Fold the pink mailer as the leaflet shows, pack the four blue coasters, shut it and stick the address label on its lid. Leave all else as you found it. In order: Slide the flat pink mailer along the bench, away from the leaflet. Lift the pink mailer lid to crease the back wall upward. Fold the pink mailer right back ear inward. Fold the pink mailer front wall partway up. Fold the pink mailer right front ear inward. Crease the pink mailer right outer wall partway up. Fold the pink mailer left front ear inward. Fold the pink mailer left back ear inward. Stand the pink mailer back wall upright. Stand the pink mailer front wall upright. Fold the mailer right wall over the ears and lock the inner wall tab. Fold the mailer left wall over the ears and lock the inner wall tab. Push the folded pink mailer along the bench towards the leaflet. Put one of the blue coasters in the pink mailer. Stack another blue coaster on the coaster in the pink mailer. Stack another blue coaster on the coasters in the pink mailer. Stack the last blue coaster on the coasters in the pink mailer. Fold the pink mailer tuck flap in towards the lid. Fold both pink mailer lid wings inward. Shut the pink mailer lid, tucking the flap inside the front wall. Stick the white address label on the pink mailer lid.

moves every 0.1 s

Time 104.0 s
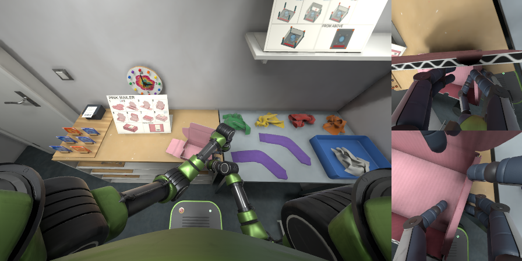C556 R528715331503583555599492507032t500473647i512524647m488522647e561653218 L528696344458588524571548449028t500535651i512490647m488490646e478644279

Rt500498500 Lt500490499
Rt500499500i500497499 Lt500482497
L499493498t500493496i500489500m500489500
Rt500501500i500496499 L499482497501500499500t500497496
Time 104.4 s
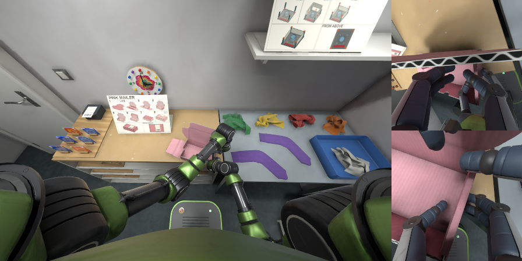C556 R528715331503583555599492507032t500473646i512523647m488522647e561653218 L528696344458588524571548449015t500521648i512488647m488489646e478644278

L497468495501499495500
Rt500501500 L492457493502497489500
Rt500502500 L486453492501495483500
Rt500503500i500495499 L479456491501493479500
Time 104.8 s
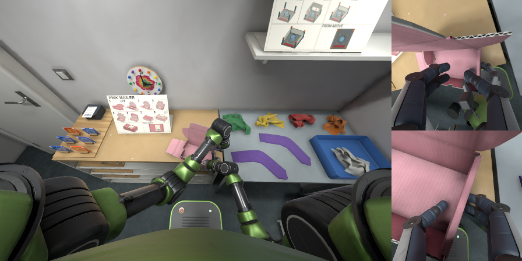C556 R528715331503583555599492507031t500474646i512524647m488522647e561653218 L526682342469592524579539452026t500522646i512479647m488480646e474646276

Rt500504499i500497500m500498500 L473463491500492478500
Rt500507498i500495499m500495499 L468472491500491478500
Rt500507498 L464480491499490478500
L460488490498490479500
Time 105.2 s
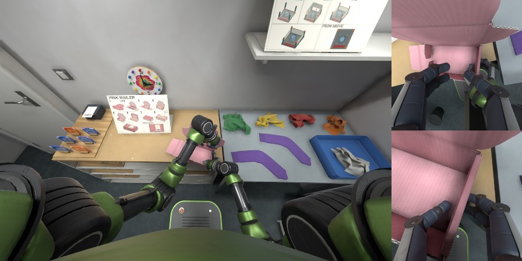C556 R528716331503584555599492507024t500480644i512523647m488518646e561653218 L516672339492597522590517461026t500523646i512479647m488479646e463651270

Rt500502500m500499500 L457495490497490479500
Ri500496499 L454501490497489479500
Rt500499500m500501500 L453507490497489479500
Rt500498500i500497499 L452511490497488479500
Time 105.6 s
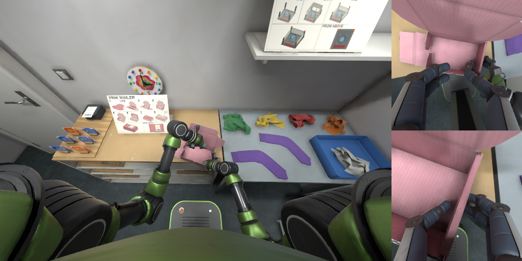C556 R528716331503584555599492507023t500481644i512523647m488518646e561653218 L503672336511598518595495470026t500523646i512479647m488479646e451655259

Rt500498501i500497500m500502501 L451516489497488480500
Rt500498501i500498500 L451519489496488480500
L451523488496488480500
L451527488496487480500
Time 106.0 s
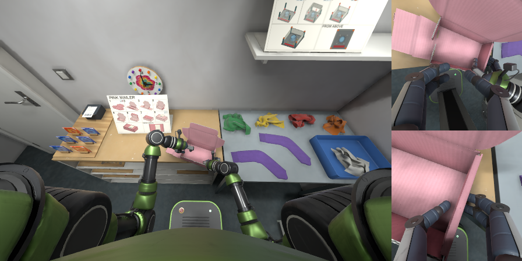C556 R528716331503584555599491507024t500480645i512523647m488518646e561653219 L488678333531593517594471484026t500523646i512479647m488479646e446656245

Rt500498501 L452530487496487480500
L453533487497486481500
L455535486497486481500
Rt500497501 L457537485497486481500
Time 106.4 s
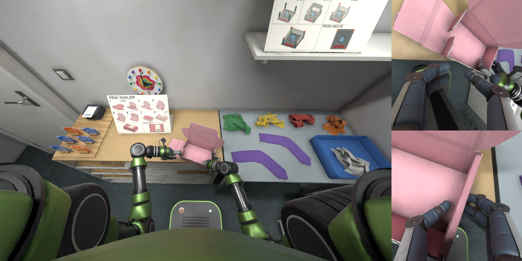C556 R528716331503584555599491507024t500480645i512523647m488519647e561653219 L470690329552583520585447502026t500523646i512479647m488479646e448656234

L459539485497486481500
L462540484498486481500
L465542483498485482500
Rm500501500 L468543482498485482500
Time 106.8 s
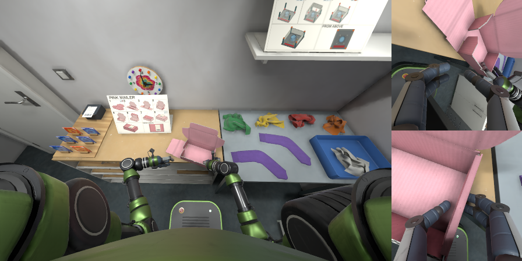C556 R528716331503584555599491507024t500480645i512523647m488519647e561653219 L458703324565571528569430517026t500523645i512479647m488479646e452655234

L472544481498485483500
L477544481499485483500
L483544479500484483500
L488544479501483483500
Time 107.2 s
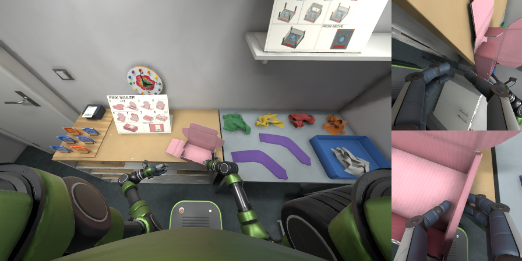C556 R528716331503584555599491507024t500480645i512523647m488519646e561653219 L450717318573556540549417528026t500523645i512479647m488479646e453656238

L494542478501484484500
L498538480501485486500
L501528484500488490500
L502516490
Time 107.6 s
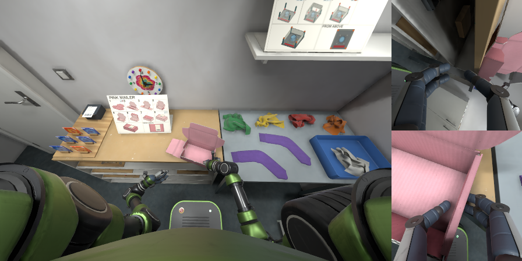C556 R528716331503584555599491507024t500480645i512523647m488519647e561653219 L449729312573544553530410533026t500523645i512479647m488479646e450656242

hold
hold
hold
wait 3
L501501500
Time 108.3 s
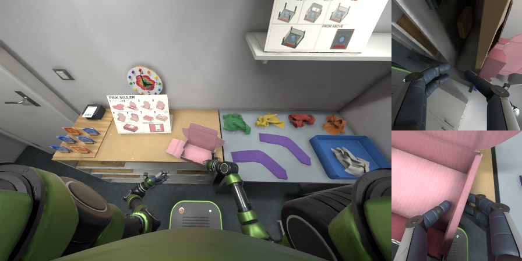C556 R528716331503584555599491507024t500480645i512523647m488519647e561653219 L450730311572544553529411534026t500523646i512479647m488479646e450656242

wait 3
Rt500499500i500497499
Rt500502499i500495498m500497499
Rt500506498i500492498m500494498
Rt500508497i500490497m500492497
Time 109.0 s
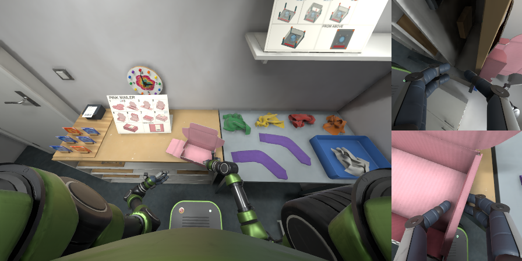C556 R528716331503584555599491507023t500480644i512523646m488519646e561653219 L450730311572544553529411534026t500523645i512479647m488479646e450656242

Ri500492498m500494498
Rt500505499i500494499m500494499
Rt500501501i500496500m500500501
hold
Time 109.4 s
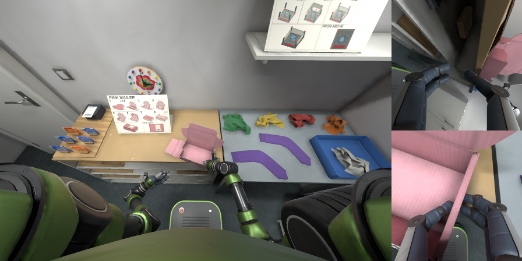C556 R528716331503584555599491507012t500486643i512517646m488512644e561653219 L450730311572544553529411534026t500523645i512479647m488479646e450656242

Rt500502500i500495499m500501501
Rt500504498i500494498m500499500
Rt500505498i500494498
R501500503500499500500
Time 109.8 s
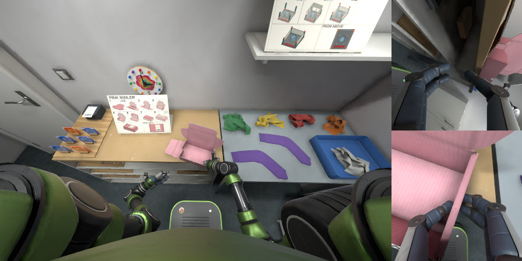C556 R528716331503584555599491507012t500486643i512517646m488513645e561653219 L450730311572544553529411534026t500523645i512479647m488479646e450656242

R501500506500498500500t500506499i500492498m500497500
R501499508500497500500t500506498
R500499508500497500500i500491497
Rt500506498i500490497
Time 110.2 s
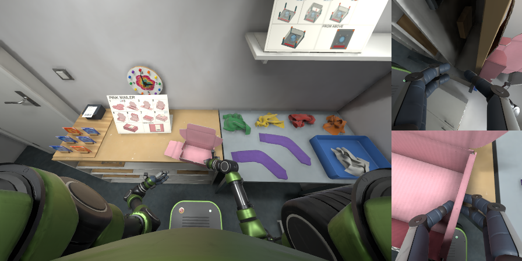C556 R528716333502584555599491510008t500488643i512516646m488510645e560653221 L450730311572544553529411534026t500523645i512479647m488479646e450656242

Rm500497499
Rt500503499i500493498
Rt500502500i500496499m500497500
hold
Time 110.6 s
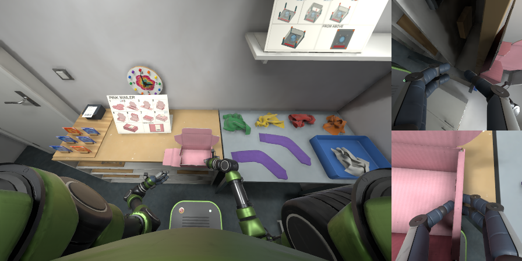C556 R528716334502584555599491511007t500488644i512514646m488510645e560654222 L450730311572544553529411534026t500523646i512479647m488479646e450656242

R500499500
Rt500504499i500495499m500497499
hold
hold
R501499500i500495498m500496499
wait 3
Ri500496499m500497499
Rt500501500i500499500m500499500
Rt500499500i500501500m500501500
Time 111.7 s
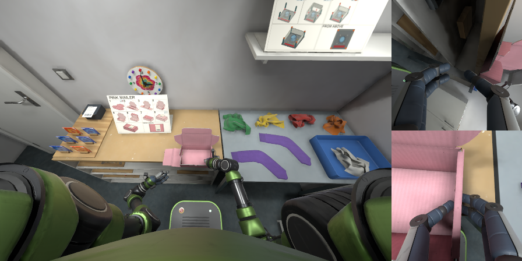C556 R528715334502584555599491511007t500487644i512514646m488510646e560654222 L450730311572544553529411534026t500523645i512479647m488479646e450656242

Rt500498500i500502500m500502500
Rt500497500i500503500m500504500
Rt500496500i500504500m500505500
Rt500490501i500508500m500511501
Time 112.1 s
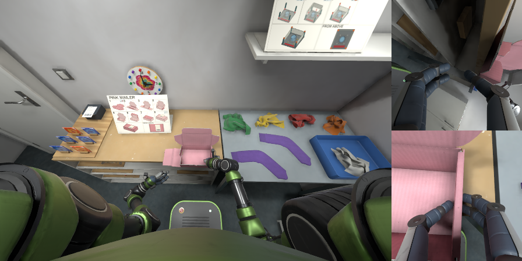C556 R528715334502584555599491511014t500484644i512517646m488514646e560654222 L450730311572544553529411534026t500523645i512479647m488479646e450656242

Rm500510501
Ri500506500m500508500
Rt500496501
Rm500502500
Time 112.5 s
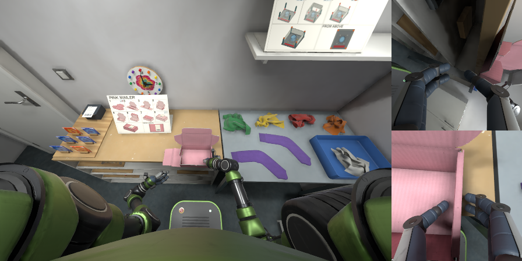C556 R528715334502584555599491511030t500476645i512524647m488523646e560654222 L450730311572544553529411534026t500523645i512479647m488479646e450656242

Rt500497500
Rt500497500
hold
hold
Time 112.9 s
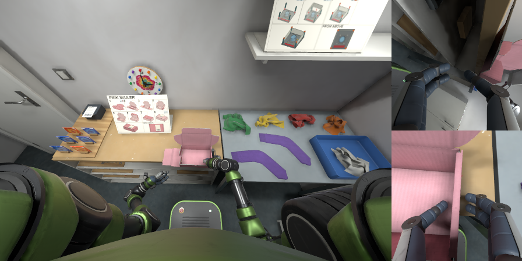C556 R528715334502584555599491511032t500474645i512524647m488524647e560654222 L450730311572544553529411534026t500523646i512479647m488479646e450656242

hold
R500499500t500499501
R500490500
R500480500499501500500
R500471501495504501500t500501500
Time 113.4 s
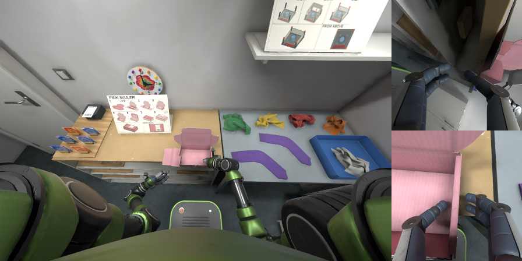C556 R528713334502584554599491510033t500473646i512524647m488524647e560654221 L450730311572544553529411534026t500523645i512479647m488479646e450656242

R501469502490508503500
R502469504485511505500
R506470505484512505500
R514476505487509505500
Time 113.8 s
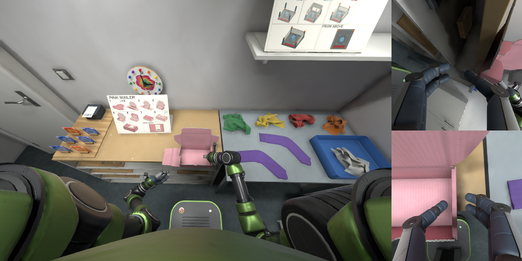C556 R529703335503591542600497501032t500474646i512524647m488524647e559655227 L450730311572544553529411534026t500523645i512479647m488479646e450656242

R520482505491505504500
R518490503
hold
hold
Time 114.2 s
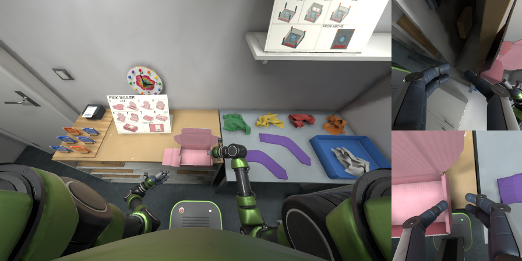C556 R534699336501594535600500497032t500474646i512524647m488524647e557655231 L450730311572544553529411534026t500523645i512479647m488479646e450656242

hold
hold
R500507500
R499513500
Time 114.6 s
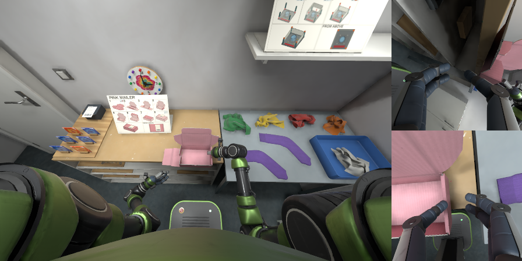C556 R534699336501594535600500497032t500474646i512524647m488524647e557655231 L450730311572544553529411534026t500523645i512479647m488479646e450656242

R499518500
R499518499
R501516499500500500500
hold
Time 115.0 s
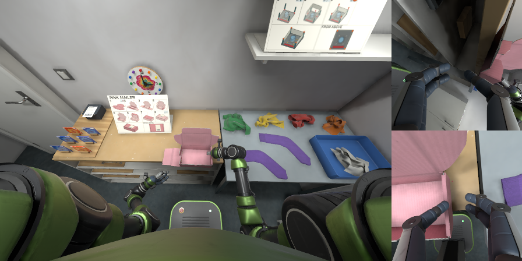C556 R534702338499593536600502497029t500477644i512524647m488524647e557655232 L450730312572544553529411534026t500523645i512479647m488479646e450656244

hold
hold
R502506499t500491503i500505500m500505500 L499500500
R500497499t500488503i500506500m500506500 L496499500
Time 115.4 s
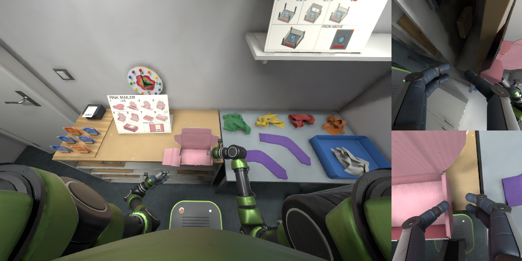C556 R534702337499593536600503497032t500476644i512526647m488526647e557655231 L450730311572544553529411534026t500523645i512479647m488479646e450656243

R494490499499501496500t500487503 L494499499
R485485500500501496500t500487502m500503500 L493499499
R475482501501501496500t500498500
R467485501502500495500t500503499
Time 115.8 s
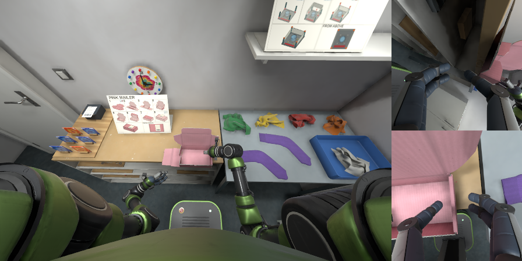C556 R529697337503593535600498496048t500465646i512530647m488530647e558655231 L448730311572544553529411534026t500523645i512479647m488479646e449656243

R461491503503500495500
R456498504503500495500t500503499
R457508505502499497500
R460516503501499498500t500501500
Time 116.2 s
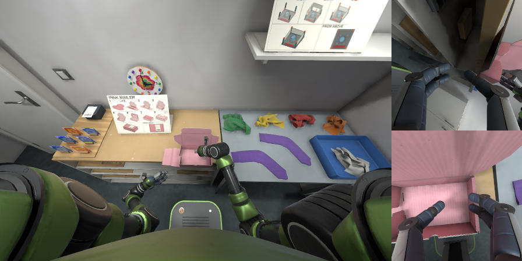C556 R516697339508592538600493496044t500468645i512530647m488530647e559656236 L448730311572544553529411534026t500523645i512479647m488479646e449656243

R472523501
R484527499500499500500
R494529497
R499529497
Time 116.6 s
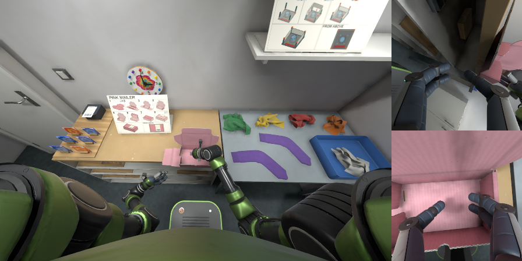C556 R509705339509592538600492497044t500469646i512530647m488530647e558656239 L448730311572544553529411534026t500523646i512479647m488479646e449656243

R501528497500500501500
R501527498
R501525499
R501522499
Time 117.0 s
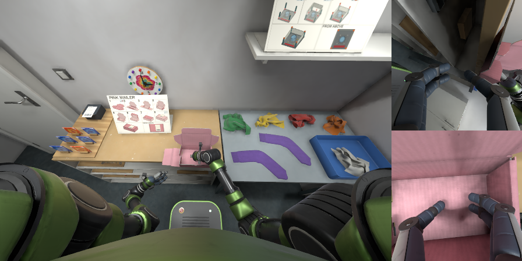C556 R509715339508592538600493497043t500469645i512530647m488530647e558656239 L448730311572544553529411534026t500523645i512479647m488479646e449656243

R500515499
hold
hold
Rt500498501
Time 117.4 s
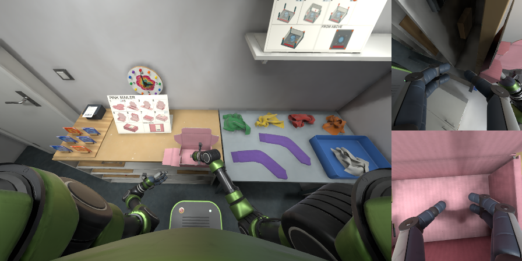C556 R508716340507592539600493497043t500471645i512530647m488532646e558656240 L448730311572544553529411534026t500523645i512479647m488479646e449656244

Rt500497501m500498501
hold
Rm500497501
Rt500496502
Rm500497502
Rt500495502 L500500502
Rm500496502
hold
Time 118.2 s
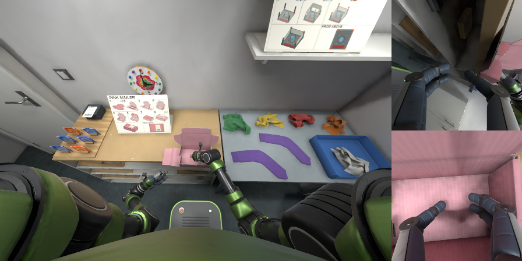C556 R508715340507592539600493497043t500470645i512530647m488531647e558656240 L448730311572544553529411534026t500523645i512479647m488479646e449656244

R502512499t500495501
hold
Rt500494502
Rm500497501 L502500508
L503500520500501500500
Rt500494501 L504495530
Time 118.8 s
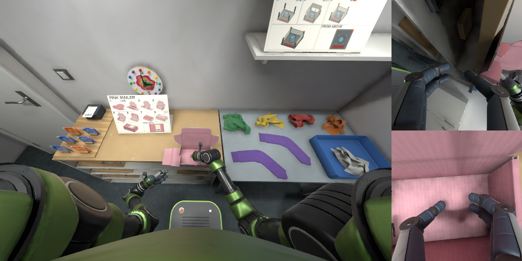C556 R509715340507592539600493497043t500470646i512530647m488530647e558656240 L448730314573544553529411534026t500523646i512479647m488479646e448656245

L503486533500502501500
L503474528500503501500
Rt500494501 L502462519500506502500
L507456512501508503500
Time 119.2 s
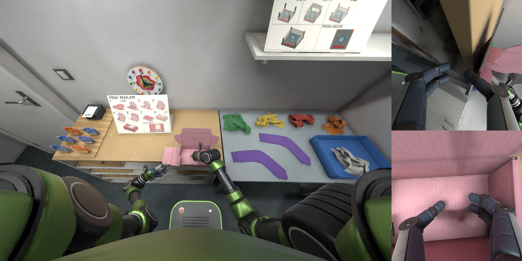C556 R509715340508592539600493497044t500469645i512530647m488530647e558656240 L449723323574545550532411533025t500522645i512479647m488479646e448656244

L513454510502512504500
L521458511504515505500
Rm500498500 L528463513506518505500
L532472516509519505500
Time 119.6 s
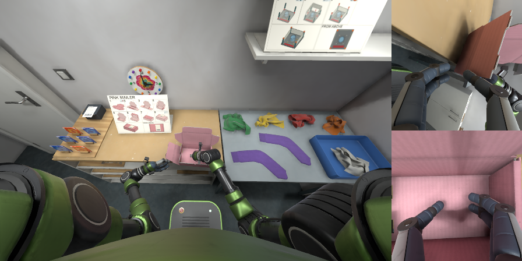C556 R508715340507592539600493496046t500467646i512530647m488530647e558656240 L455709326578548540541412524024t500521645i512479647m488479646e450656240

Rt500498501 L533481518512518505500
Rt500498501 L534490519514515505500
Rt500502500i500498500m500497500 L536496518512511504500t500503501
Rt500506499i500495499m500495499 L533502516509507507500
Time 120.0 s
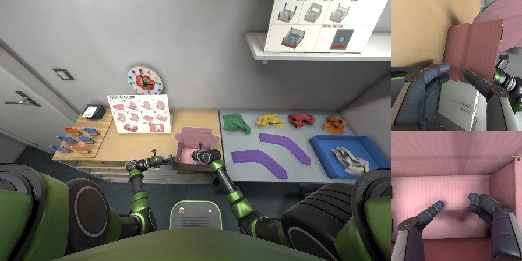C556 R508715340507592539600494497046t500467646i512530647m488530646e558656240 L466704331582548532549413503025t500521645i512479647m488479646e447656243

Rt500508498i500494499m500494499 L526507512505504513500
L518509508503502519500
Rt500506499 L513510503501500523500t500503501
Ri500501500m500494500 L510508501501499525500
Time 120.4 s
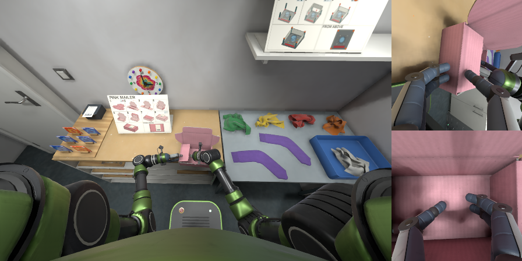C556 R509716340508592539600493497039t500472644i512524646m488531645e558656240 L473706334574560531564423497028t500524646i512479647m488479646e448656242

Rt500501501m500495501 L509507500500499525500
Rt500500501i500503500m500496501 L508506499500500526500t500499500i500501500
Rt500499501m500497501 L508506499500500525500t500495499i500503499m500503500
Ri500503501 L507506499501500526500t500493498i500504499m500504499
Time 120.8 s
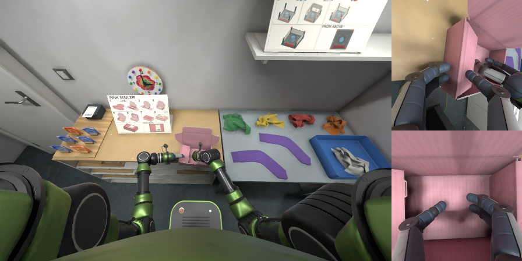C556 R508716340508592539600493497040t500472644i512527646m488531645e558656240 L475708335554578532583444496029t500525646i512480647m488478646e448656235

Rt500498501m500498501 L506506499501499525500i500504499
L506507499501499526500m500505499
L506508499500499525500
L506510499500499525500t500498500
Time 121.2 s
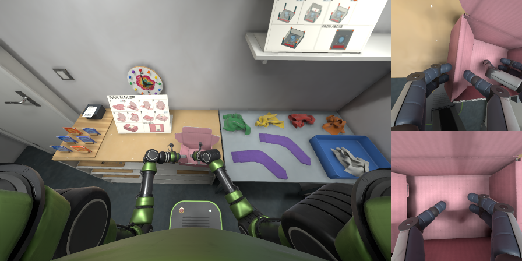C556 R509716340508592539600493497041t500471644i512529647m488530645e558656240 L476709335529589534595470496023t500521644i512482646m488479646e447655231

L505511499500500525500t500498500i500502499
L505514499500500524500i500503499
Rm500499501 L503518500501500523500m500505499
L502518500501499517500
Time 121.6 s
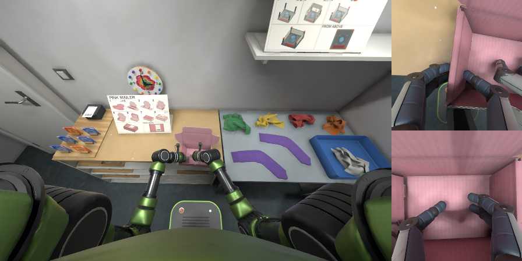C556 R509716340508592539600493497041t500471644i512529647m488530645e558656240 L477713334504594534600498496024t500520644i512480646m488479646e444655231

L501514500500499510500t500499500i500505499
Li500504499m500504499
L499504499499500502500i500503499m500503499
Lt500500501
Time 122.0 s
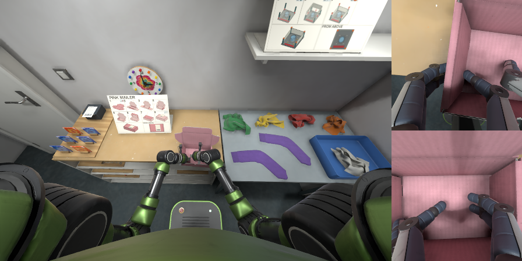C556 R509716340508592539600493497041t500471644i512529647m488530645e558656240 L477715335495594535600506496024t500520645i512480646m488479646e443655232

Li500505499
Lt500497499i500507498m500505499
Lt500489496i500512496m500510497
L498503499t500487495i500513496m500511497
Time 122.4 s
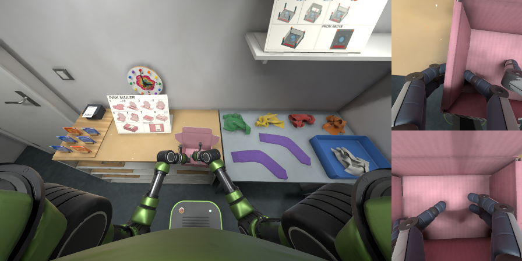C556 R508716340507592539600493497041t500471644i512529647m488530645e558656240 L477715334495594535600507496023t500520645i512481646m488480646e443655232

L497503499t500487495i500514495m500512496
L497502499t500488496i500515495m500513496
L496502499t500487495
L496502499t500486495i500515495m500513496
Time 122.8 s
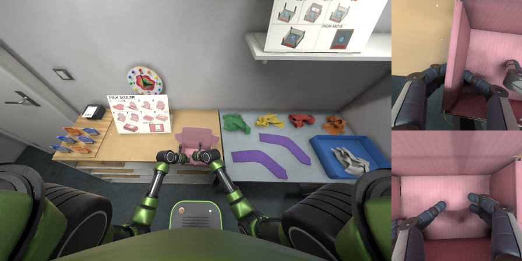C556 R508716340507592539600493497041t500471644i512529647m488530645e558656240 L476715334495594535600507495020t500519644i512482645m488482645e443655232

L495502499t500485494
Lt500484494i500515495m500513496
L497502499t500483494i500515495
L498502499t500483494i500514495m500512496
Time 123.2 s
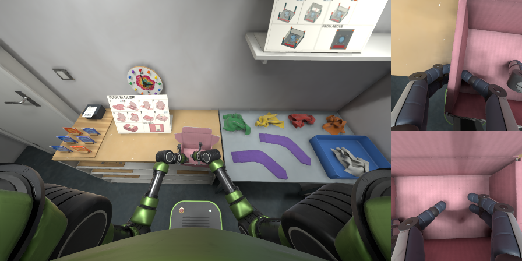C556 R508716340507592539600493497041t500471644i512529647m488530645e558656240 L475716334495594535600507496011t500515643i512487644m488487644e443655232

Lt500483493i500515494m500513495
Lt500485493i500515494m500513495
Lt500488495i500516494m500514495
hold
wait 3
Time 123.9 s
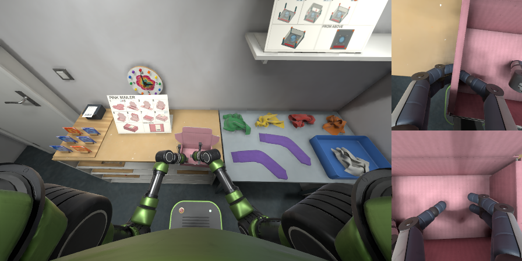C556 R509716340507592539600493497041t500471644i512529647m488531645e558656240 L475716335495594535600507496004t500511643i512490644m488489644e443655232

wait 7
L501503499500500502500
L502506499500500504500
L502508499500500506500
L502509499500500507500
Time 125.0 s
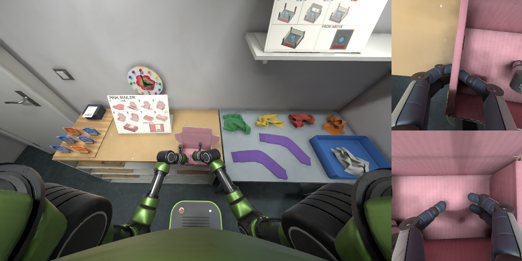C556 R509716340507592539600493497041t500471644i512529647m488531645e558656240 L475716335491593536599512496004t500510642i512490644m488489644e443655233

hold
Lt500489496i500516493m500513494
Lt500486493i500513495m500512495
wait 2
L500508499t500493498i500507498m500507498
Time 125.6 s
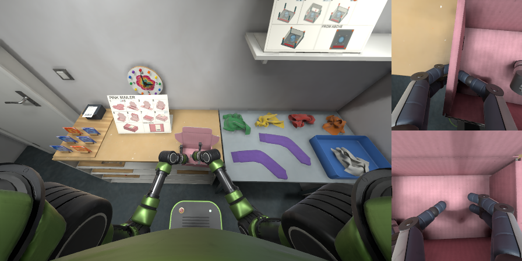C556 R508716340507592539600493497041t500471644i512529647m488530645e558656240 L475716335488592536599515496003t500509641i512488645m488488644e442655233

Lt500501501i500501500m500501500
Lt500503501i500499500m500499500
Lt500504501i500499499m500498500
Lt500506501i500498499m500498500
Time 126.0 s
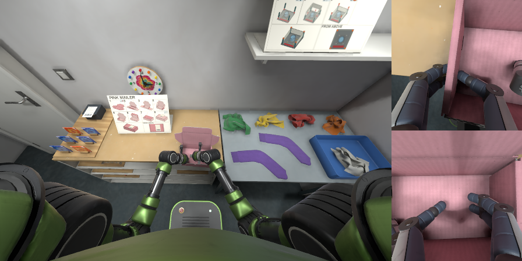C556 R508716340507592539600493497041t500471644i512529647m488530645e558656240 L475717335488592536599515496005t500508641i512486645m488486644e442655233

Lt500512503i500493500m500493501
Lt500518505i500491501m500490502
Lt500521506m500487503
Lt500524507m500488503
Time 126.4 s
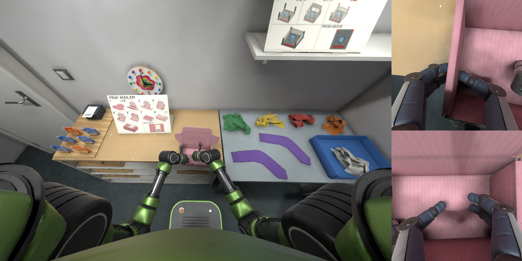C556 R508716340507592539600493497041t500471644i512529647m488530645e558656240 L475717335488592536599515496016t500512640i512478646m488479645e442655233

Lt500527507i500498501m500491502
Lt500528507m500499501
Lt500530507m500503500
Ri500501500 L500506499498499500500t500531506
